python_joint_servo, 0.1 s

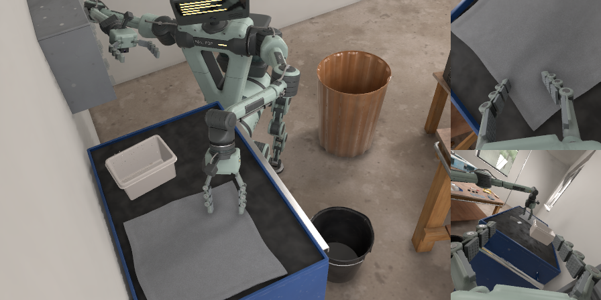R joints 61 98 -29 144 -51 19 -29, 407 -118 1124, 57 82 -7, 79 -52 33, 116. L joints 105 28 -84 44 -103 87 29, 797 316 981, 40 10 -91, 25 -97 0, 71. Torso joints 251. Camera 1424 666 1947, -61 -32 -72, -36 93 -11
right.servo_j([1.057, 1.712, -0.501, 2.510, -0.895, 0.336, -0.503])
right.gripper.move(0.116)
left.servo_j([1.833, 0.490, -1.461, 0.764, -1.792, 1.526, 0.505])
left.gripper.move(0.071)
torso.move(0.251)

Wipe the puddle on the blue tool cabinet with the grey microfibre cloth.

right.servo_j([1.046, 1.705, -0.489, 2.507, -0.910, 0.340, -0.488])
left.servo_j([1.824, 0.488, -1.462, 0.757, -1.788, 1.522, 0.500])
left.gripper.move(0.061)
